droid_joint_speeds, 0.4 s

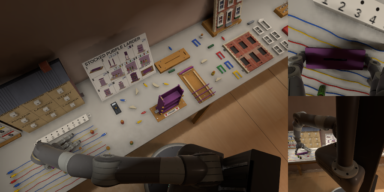R joints -21 72 -19 57 3 55 103, 794 129 21, 13 -6 -99, -40 -92 1, 151, tips 0 -90 176, 30 124 157, 0 84 179, -30 125 157. Torso joints 843. Base. Camera 277 131 1300, 12 -37 -92, -95 -31 0

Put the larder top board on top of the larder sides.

[0.00, 0.00, 0.01, 0.00, 0.00, 0.00, -0.01, 0.13, 0.000, 0.023, 0.003, 0.000, -0.027, 0.021, 0.000, -0.032, 0.003, 0.000, -0.024, 0.018, 0.000, 0.000, 0.000, 0.000]
